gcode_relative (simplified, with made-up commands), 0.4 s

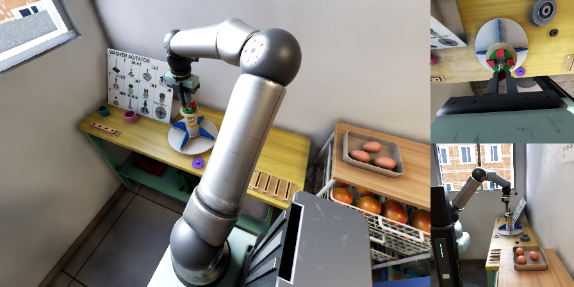R 307 -422 229, 0 0 -100, -100 0 0, 15. Camera -37 80 712, 25 -58 -77, -92 -40 0

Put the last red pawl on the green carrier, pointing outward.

G91 G1 X1.2 Y-1.0 Z-5.7 A0.5 B0.2 C0.0 S9.3
